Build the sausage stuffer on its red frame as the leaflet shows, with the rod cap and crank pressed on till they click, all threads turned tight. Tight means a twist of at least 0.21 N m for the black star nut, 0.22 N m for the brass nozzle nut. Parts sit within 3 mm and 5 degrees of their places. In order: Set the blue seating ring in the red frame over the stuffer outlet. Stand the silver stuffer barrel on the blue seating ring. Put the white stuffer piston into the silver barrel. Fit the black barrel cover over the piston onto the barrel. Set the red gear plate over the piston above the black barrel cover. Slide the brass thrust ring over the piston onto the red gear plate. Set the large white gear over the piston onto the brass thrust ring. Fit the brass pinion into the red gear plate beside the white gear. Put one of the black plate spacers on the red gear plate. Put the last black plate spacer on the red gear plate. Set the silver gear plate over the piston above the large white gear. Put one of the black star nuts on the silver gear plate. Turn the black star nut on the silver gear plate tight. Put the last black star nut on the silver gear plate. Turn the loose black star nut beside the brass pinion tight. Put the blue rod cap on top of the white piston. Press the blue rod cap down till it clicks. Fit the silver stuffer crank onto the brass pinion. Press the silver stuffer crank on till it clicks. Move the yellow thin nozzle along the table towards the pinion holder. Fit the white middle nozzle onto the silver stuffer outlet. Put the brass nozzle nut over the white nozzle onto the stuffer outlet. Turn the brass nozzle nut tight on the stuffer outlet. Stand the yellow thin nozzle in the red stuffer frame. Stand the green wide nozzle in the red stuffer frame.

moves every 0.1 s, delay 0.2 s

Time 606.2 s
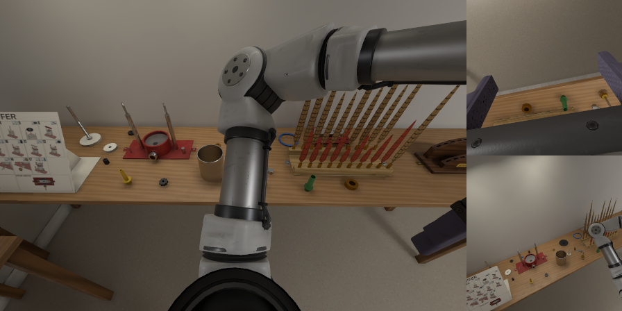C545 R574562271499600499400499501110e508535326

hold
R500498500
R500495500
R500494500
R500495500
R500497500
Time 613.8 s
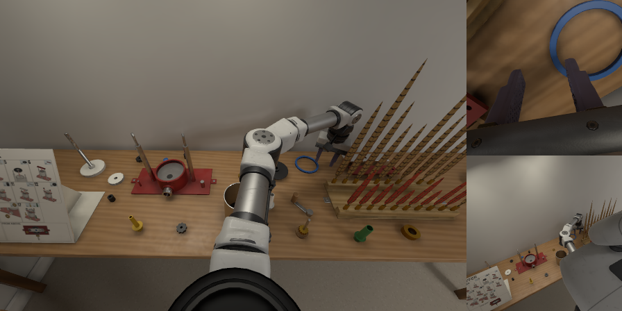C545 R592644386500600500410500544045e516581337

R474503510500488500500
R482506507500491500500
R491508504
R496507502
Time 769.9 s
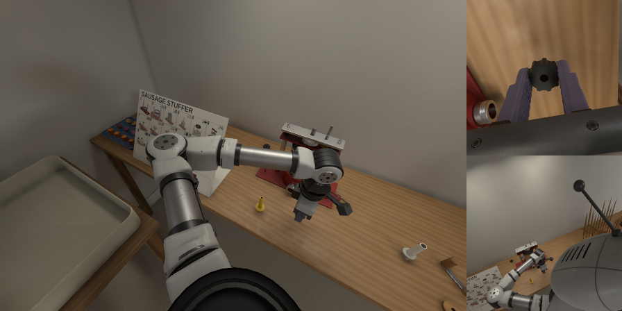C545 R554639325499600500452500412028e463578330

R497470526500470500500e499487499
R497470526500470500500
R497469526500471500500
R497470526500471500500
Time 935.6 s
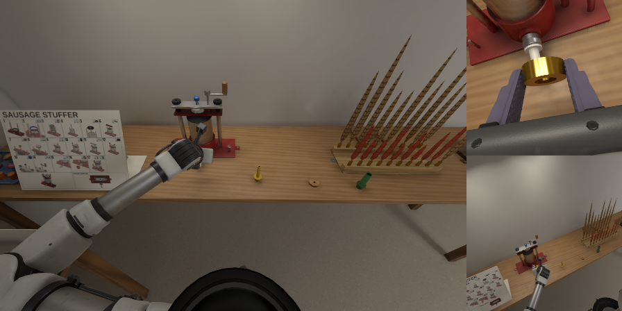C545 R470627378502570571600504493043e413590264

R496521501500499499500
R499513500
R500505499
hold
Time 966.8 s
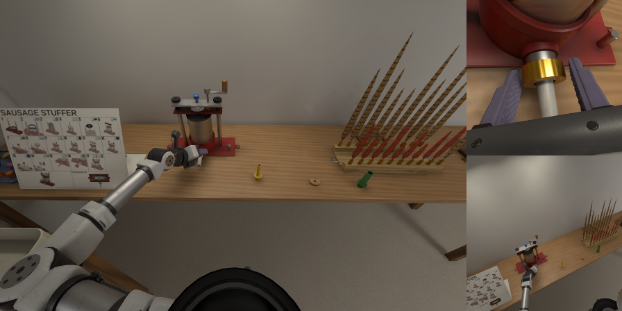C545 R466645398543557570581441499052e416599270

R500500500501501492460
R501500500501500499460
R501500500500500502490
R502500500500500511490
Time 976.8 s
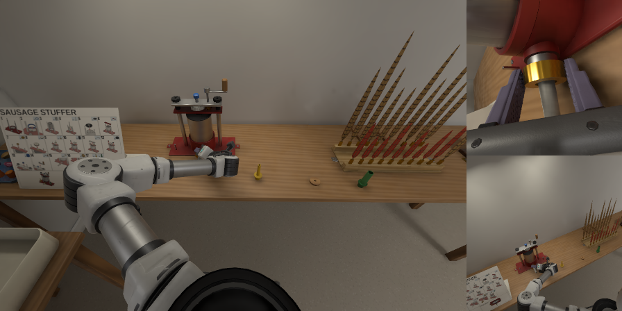C545 R466644398447546571564576499044e432576306

R499501500500500499500
R499502500499500490500
R499502500499500480500
R499502500500500470500
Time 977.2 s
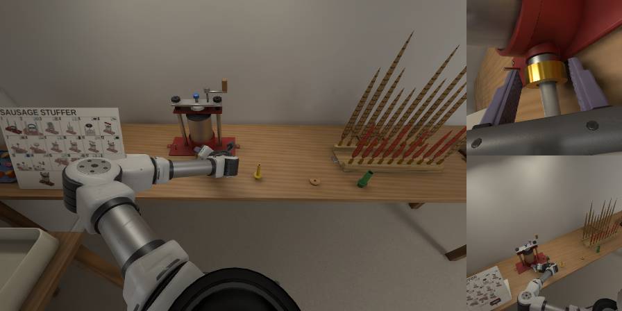C545 R466643398448546572566575499052e431576305

R500503500500500465500e475509463
R500503500499500461500
R501502500499501458500
R501502500500501457500
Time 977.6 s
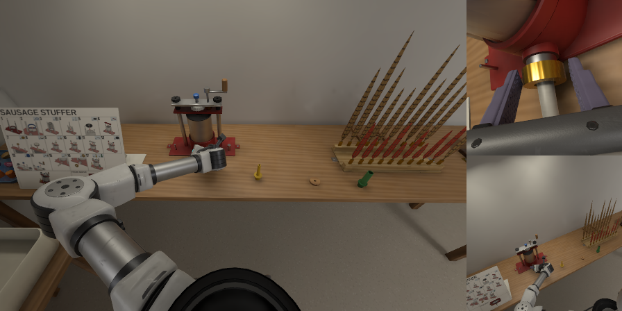C545 R466645398468563571589546499052e424579295

R502502500500501457500e487518465
R502501500499501459500
R502499500499500462500
R501499500500500467500
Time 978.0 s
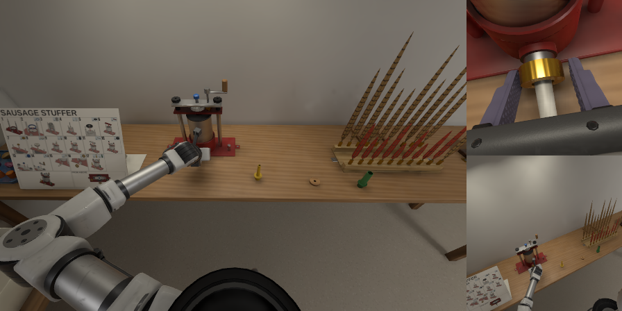C545 R467646398516569570598479498052e416588276

R501499500500500471460
R500498500500500480460
R501499499500501491460
hold
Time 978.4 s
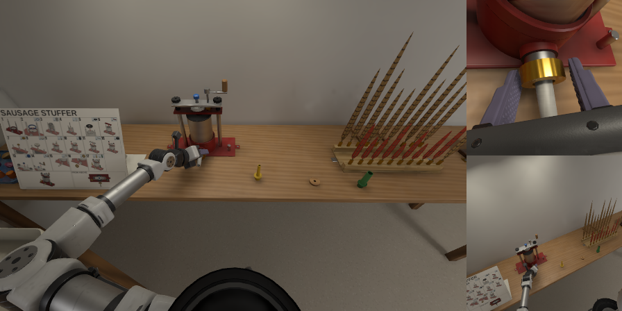C545 R467645398542558570581442499052e415596271

R501501500500500500460
R502500500500500500490
R502500500500500501490
R502500500500500509490
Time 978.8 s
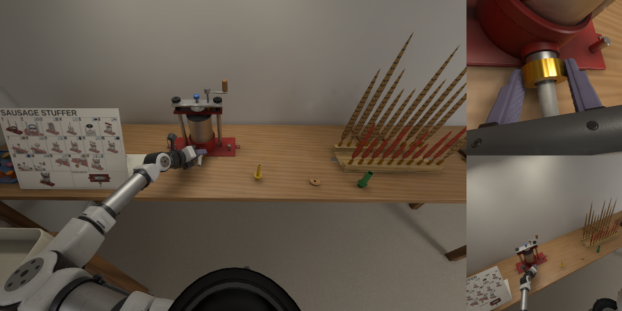C545 R467645398547554570576435499044e416601270

R502501500500500520500
R502502499499501529500
R502502499499501533500
R502503499500500536500
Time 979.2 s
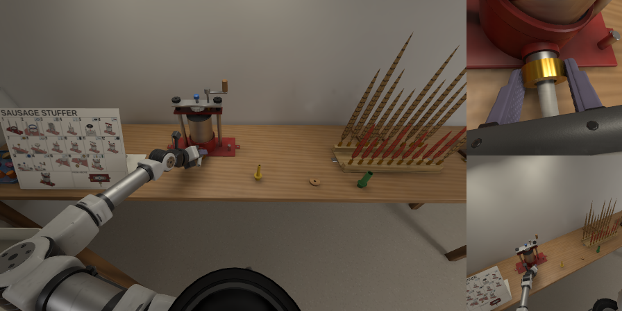C545 R466646398532563571590456499044e415586275

R502502500500500539500
R501502500500500540500
R501501500500500539500e520474540
R501500500500500536500
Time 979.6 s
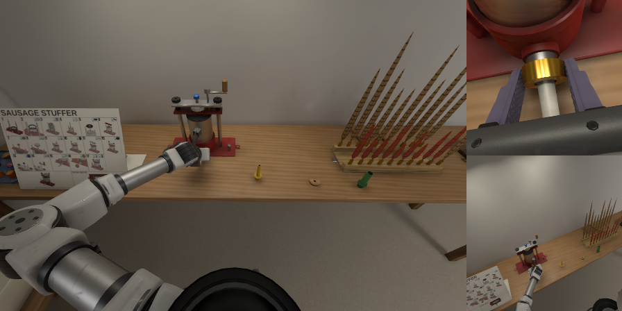C545 R466646398494570571599510499044e419579285

R501500500500500531500e523480536
R501499500500500521500
R502499500500500510500
hold
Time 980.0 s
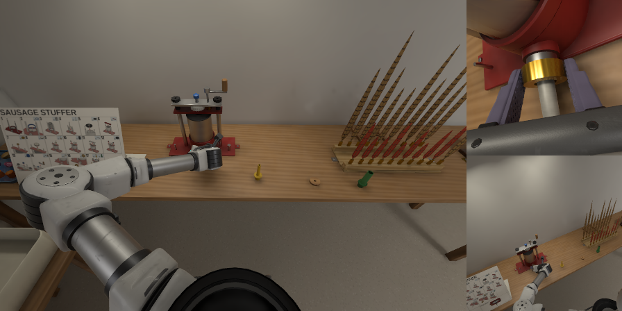C545 R465645398464560571586552499044e427570299

hold
R502500500500500500510
R502500500500500500508
hold
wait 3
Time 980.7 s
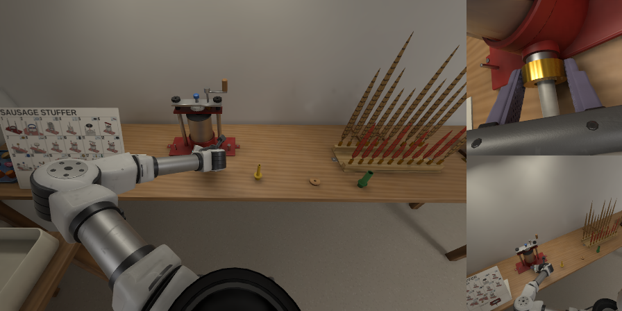C545 R465645398463560571584554499044e428570300

R500499500500500497500
R500500500500500487500
R501501500500500476500
R501502500500500467500e478512465
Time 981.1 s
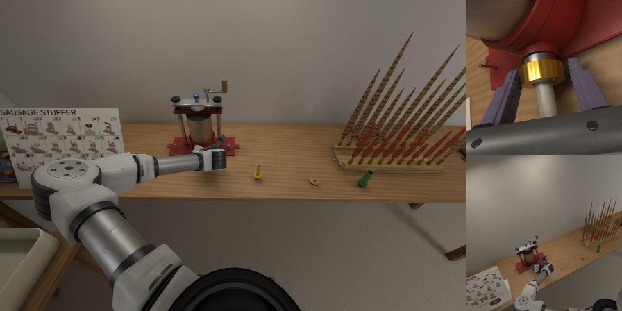C545 R466645398464560571585553499052e427570300

R502501500500501462500
R502501500499501460500
R502500500499501461500e487509472
R502499500500501464500
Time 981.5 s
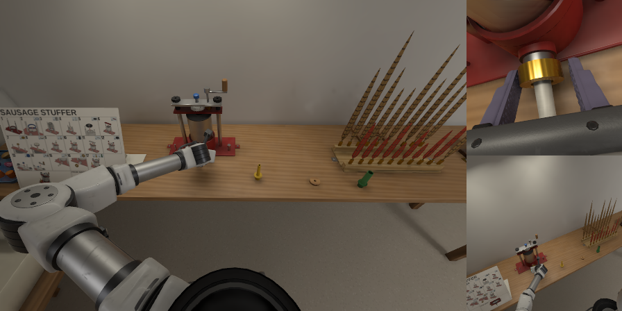C545 R466646398492570571599512499052e420575287

R501499499500500471460
R500499500500500483460
R500499501500500494460e500496500
R503499500500501499460
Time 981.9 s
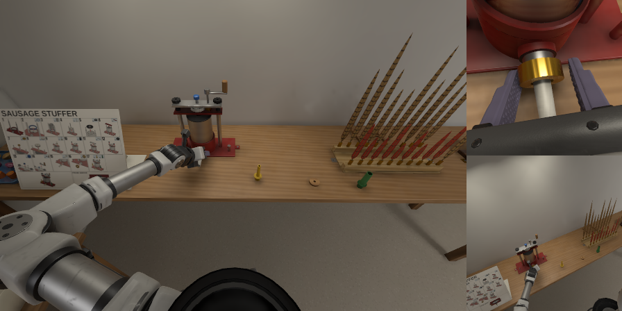C545 R467646398530565570591459499049e416578277

R503500500500501503490
R502500500500501513490
R502501500500500524490
R501501500501500534500
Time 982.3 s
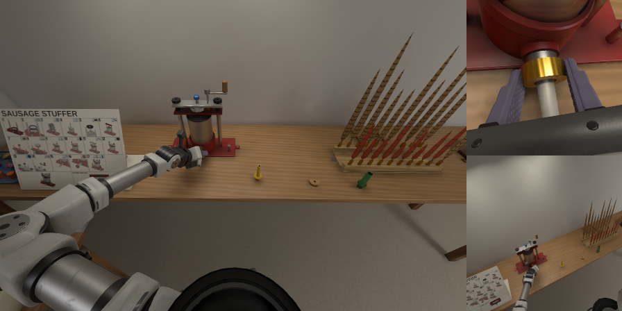C545 R466647398529565570592460499044e416577278

R501501500501500538500e512490527
R501500500500500540500
R501499500500500539500
R501498500500500535500
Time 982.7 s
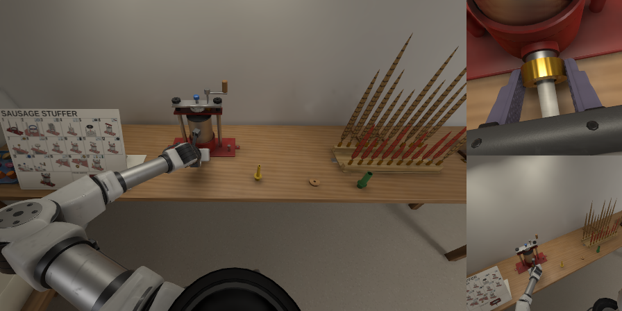C545 R466646398495570571600508499044e420573288

R501498500501500528500
R502498500501500517500
hold
hold
